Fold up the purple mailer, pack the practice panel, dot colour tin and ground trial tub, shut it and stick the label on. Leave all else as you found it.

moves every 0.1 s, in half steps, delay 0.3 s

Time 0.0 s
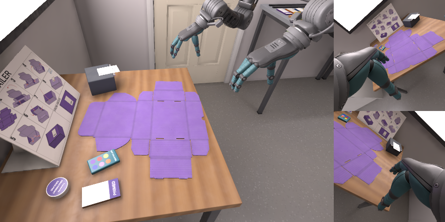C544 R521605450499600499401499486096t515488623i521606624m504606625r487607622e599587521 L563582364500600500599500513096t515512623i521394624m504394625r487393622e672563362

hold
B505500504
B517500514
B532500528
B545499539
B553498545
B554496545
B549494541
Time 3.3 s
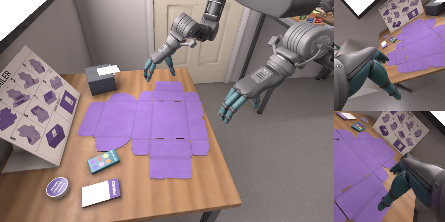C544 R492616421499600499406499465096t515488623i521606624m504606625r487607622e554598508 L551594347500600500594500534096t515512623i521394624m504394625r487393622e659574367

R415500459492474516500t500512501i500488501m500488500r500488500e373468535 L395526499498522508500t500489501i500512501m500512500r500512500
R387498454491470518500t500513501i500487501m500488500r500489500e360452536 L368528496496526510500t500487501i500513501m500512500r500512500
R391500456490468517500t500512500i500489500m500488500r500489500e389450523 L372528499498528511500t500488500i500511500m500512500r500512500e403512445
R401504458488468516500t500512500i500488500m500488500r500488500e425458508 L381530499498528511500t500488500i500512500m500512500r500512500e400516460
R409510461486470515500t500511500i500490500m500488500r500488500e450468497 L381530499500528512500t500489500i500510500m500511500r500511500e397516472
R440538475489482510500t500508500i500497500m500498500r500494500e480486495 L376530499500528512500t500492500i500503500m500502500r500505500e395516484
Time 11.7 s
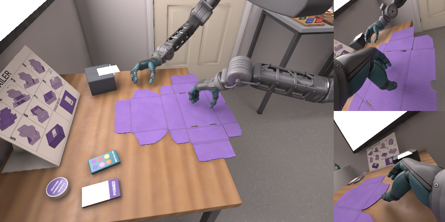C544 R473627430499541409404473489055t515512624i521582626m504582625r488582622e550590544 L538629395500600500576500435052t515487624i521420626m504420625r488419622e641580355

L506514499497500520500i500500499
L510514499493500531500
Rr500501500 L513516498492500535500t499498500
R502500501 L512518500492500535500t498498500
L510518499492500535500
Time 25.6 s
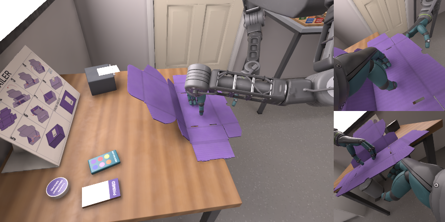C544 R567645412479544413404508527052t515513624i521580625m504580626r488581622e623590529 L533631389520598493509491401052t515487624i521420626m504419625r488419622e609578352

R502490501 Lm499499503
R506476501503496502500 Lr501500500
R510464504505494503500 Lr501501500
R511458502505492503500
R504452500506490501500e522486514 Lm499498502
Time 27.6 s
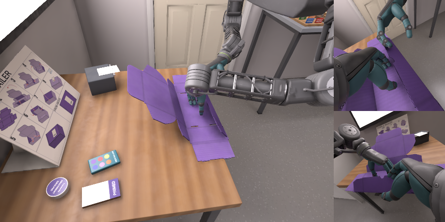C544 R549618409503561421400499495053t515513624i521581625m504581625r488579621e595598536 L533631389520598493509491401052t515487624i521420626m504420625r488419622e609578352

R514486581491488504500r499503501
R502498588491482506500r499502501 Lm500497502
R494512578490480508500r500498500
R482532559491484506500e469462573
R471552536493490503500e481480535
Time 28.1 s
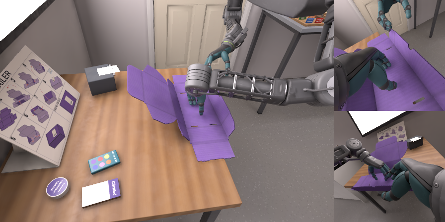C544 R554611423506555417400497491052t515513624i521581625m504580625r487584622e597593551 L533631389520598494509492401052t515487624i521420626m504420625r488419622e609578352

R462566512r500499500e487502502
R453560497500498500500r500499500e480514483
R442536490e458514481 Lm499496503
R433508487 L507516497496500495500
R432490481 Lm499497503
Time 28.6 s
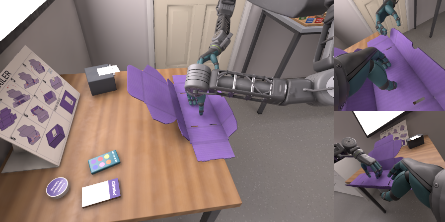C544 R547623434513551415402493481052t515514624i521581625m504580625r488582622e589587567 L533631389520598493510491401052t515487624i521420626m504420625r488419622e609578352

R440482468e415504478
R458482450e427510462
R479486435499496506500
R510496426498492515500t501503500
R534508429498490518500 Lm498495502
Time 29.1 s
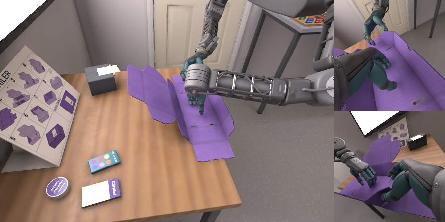C544 R529622426513552415402493481054t514511624i521581625m504580625r488581622e569590559 L533631389520598494509492401052t515487624i521420626m504420625r488419622e609578352

R548522441498490515500t502502500
R544524459498494511500
R525514482
R500498512499502497500
R479482546501508487500t500499500e482484541
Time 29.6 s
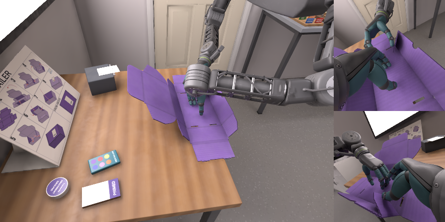C544 R536625409513552415406479473050t516515624i521580625m504580625r488581622e572596545 L533631389520598494509492401052t515487624i521420626m504419625r488419622e609578352

R477478556503510483500e477480549
R489486533t499498500e485488528 Lm499497503
R499496506e496496507 Lm499496503
hold
hold
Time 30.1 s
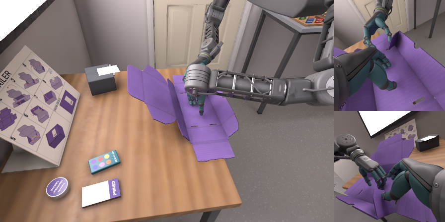C544 R533622418512552415403487478051t516515624i521580625m504580625r488581622e570594552 L533631389520598494509492401052t515487624i521420626m504420625r488420621e609578352

hold
R483496532501504494500 Lm500496503
R462492561502506489500
R449500572501504491500
R445510567e453458553 Lm499497502
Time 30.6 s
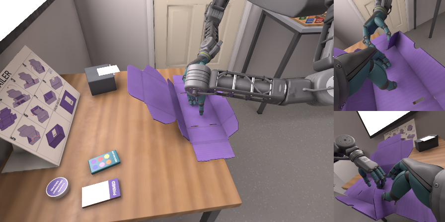C544 R533622418513551415403488478052t515514624i521580625m504580625r488581622e570593552 L533631389520598494509492401052t515487624i521420626m504419625r488419622e609578352

R445516563e448454550
R442516560e453454542
R435512545e453462523
R430508518e447474503
R447512479e448494473
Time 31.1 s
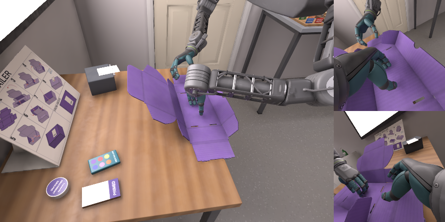C544 R518623436513551415402493481052t515513624i521580625m504580625r488581622e559583566 L533631389520598494509492401052t515487624i521420626m504419625r488419622e609578352

R473514448e455510451
R512506442
R544498455
R569490479
R580482493i500499500
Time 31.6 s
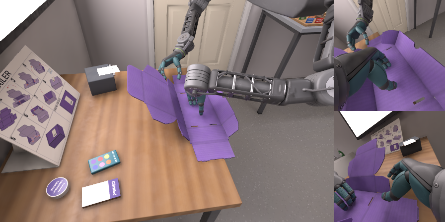C544 R505626433513551415402493481052t515513624i521580625m504580625r488581622e546579564 L533631389520598494509492401052t515487624i521420626m504419625r488419622e609578352

R575478478i500497500 Lm498496502
R558476451
R532480428
R506490417i500497500 Lm499495503
R485506418
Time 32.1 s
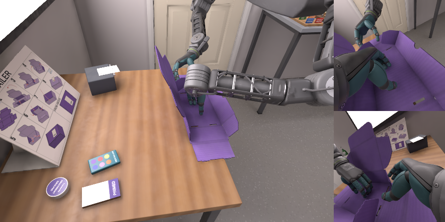C544 R522622426512551415402493481053t515513624i521582625m504580625r488581622e549583560 L533631389520598494509492401052t515487624i521420626m504420625r488419621e609578352

R474516428i500499500e488518427
R481514458i500501500
R496504491
R513494532
R524488560i500501500
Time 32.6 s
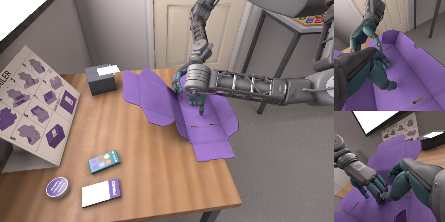C544 R520622405513551415402493481051t515513624i521579625m504580625r488580621e546589540 L533631389520598494509492401052t515487624i521420626m504419625r488419622e609578352

R522486575
R514486577
R504490578
R503494575500502500500
R534500563501514498500
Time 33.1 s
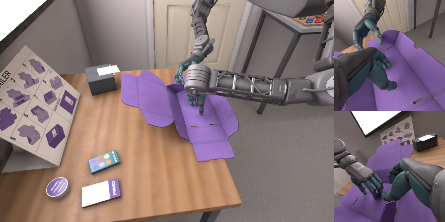C544 R524619419513551415402493481052t515513624i521580625m504580625r488581622e548585555 L533631389520598494509492401052t515487624i521420626m504419625r488419622e609578352

R568504549502526497500e585516534
R587506542500532496500e610526520
R588506540500532496500e608520515
R587506542500532496500e600512510 Lm499496502
R584510540500532496500e589506503
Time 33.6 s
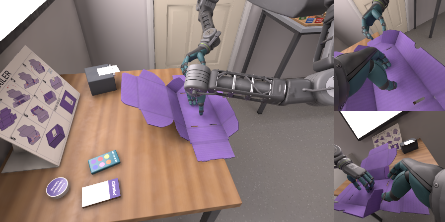C544 R533619435502552415400494494052t515513624i521580625m504580625r488581622e558583566 L533631389520598494509492401052t515487624i521420626m504420625r488419622e609578352

R567532532500526496500
R547558522501520498500
R524578510
R508590502
R497594501501500498500
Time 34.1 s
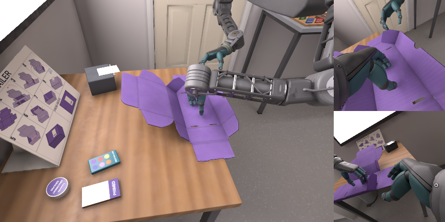C544 R554626445480553418403498522052t515513624i521580625m504580625r488581622e585586568 L533631389520598494509492401052t515487624i521420626m504419625r488419622e609578352

R499588502
R499554502
R502518501
hold
Lm499497503
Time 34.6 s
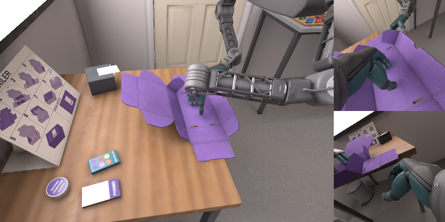C544 R554647445479553418403498523052t515513624i521580625m504580625r488581622e586590562 L533631389520598494509492401052t515487624i521420626m504419625r488419622e609578352

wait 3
R502502501
hold
R502500501
hold
hold
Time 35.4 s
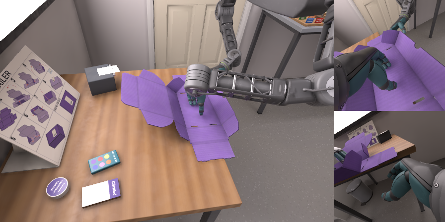C544 R554648446479553418403498523052t515513624i521580625m504580625r488581622e587590562 L533631389520598494509492401052t515487624i521420626m504420625r488419622e609578352

R487502499 Lm499496502
R469502497e480504495
R461502495
R465500495499500502500
R480484497
R493466500
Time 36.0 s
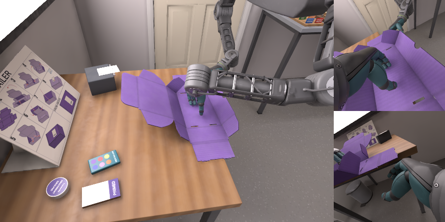C544 R549648445479553418403498524052t515513624i521580625m504580625r488581622e585590562 L533631389520598494509492401052t515487624i521420626m504419625r488419622e609578352

R501456503
R501456503
R501456503
R500454500501498498500
R496446491510490499500
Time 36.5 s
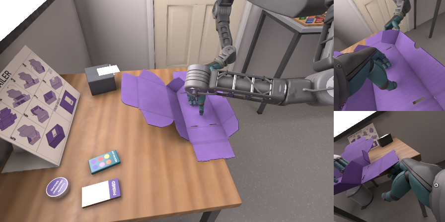C544 R545639445479553418403498524052t515513624i521580625m504580625r488581622e583589564 L533631389520598494509492401052t515487624i521420626m504419625r488419622e609578352

R489436479521478501500i501500500e459494505
R487432468525472501500e445500494 Lm500496503
R488434462525472501500
R494444452521476501500
R499456441516480501500i500501500
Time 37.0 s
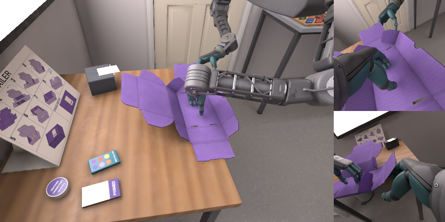C544 R544624441489563423401496510052t515513624i521580625m504580625r488581622e575587566 L533631389520598494509492401052t515487624i521420626m504420625r488419622e609578352

R504468432511488502500
R509478440i500502500 Lm499495503
R503482495500498500500
R501482552
R523484566
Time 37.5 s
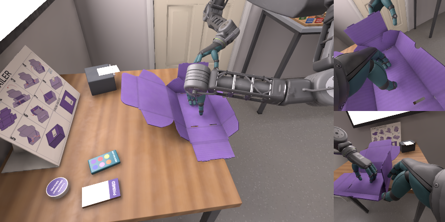C544 R543614427499573431400495495052t515513624i521580625m504580625r488581622e568592555 L533631389520598494509492401052t515487624i521420626m505420625r488419622e609578352

R558486543i501500500
R582488520 Lm498494502
R582488513498498503500
R553486505481490519500i500499500
R519484495465478537500
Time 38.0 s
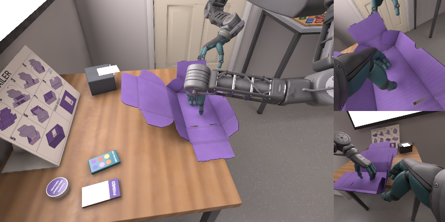C544 R554609437500573431400495495053t515513624i521581625m504580625r488581622e572589562 L533631389520598494509492401052t515487624i521420626m504419625r488419622e609578352

R497484489461466544500
R488486485466458545500
R479490485474450545500
R474492484484446544500
R471492482500444542500
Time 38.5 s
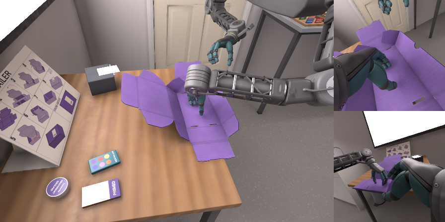C544 R560604435497554416408465481053t515513624i521581625m504580625r488581622e571585569 L533631389520598494509492401052t515487624i521420626m504420625r488419622e609578352

R470490479513444541500e411464492 L507510497m499496503
R473490479517446541500e416464484 L508472491
R478492479517448541500e432474477 L509432485
R483494478517450537500e458494472 L509414477499494497500m501502499
R483494478518454532500 L513424471500490496500m501504498
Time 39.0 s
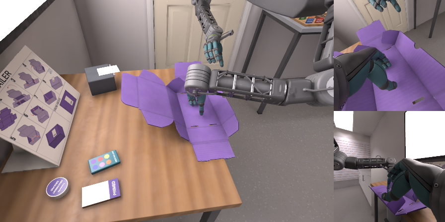C544 R553602430520554419449435444053t515513624i521581625m504580625r488581622e551576571 L534631389521598493509491401053t515487624i521420626m503418626r488419622e609578352

R487494480519462526500 L521444470504484493500
R487500483526472523500 L526470481508478491500m500502499
R489504484531482522500 L528490489509472489500
R492504483534488521500 L530498490511468490500
R492506479543496522500 L535500489513464490500e557500495
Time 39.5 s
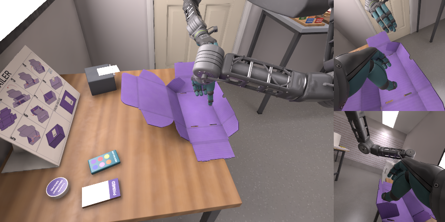C544 R549601425530575441498439421053t515513624i521581625m504580625r488581622e535571563 L538612382525597497519492402052t515487624i521420626m504419626r488419622e613573346

R488510474552508527500 L539502486516458486500
R485512472555522529500 L540504485518454485500
R483516471555532529500 L539504482521450485500
R467522461544524520500 L539504479523450486500
R448530447532510508500 L538504476523452486500
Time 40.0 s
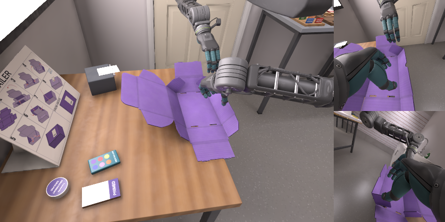C544 R546604421513597478510477403052t515513624i521581625m504580625r488581622e524570547 L547611380533593519551499414052t515487624i521420626m504420626r488419622e627572344

R445548448522502502500 L534504476523452489500
R460566454514500499500 L534504472525450490500
R483584466507498500500 L538504469527452491500
R499592476 L538506465529452492500
R503572488500500500500 L537506462529452492500
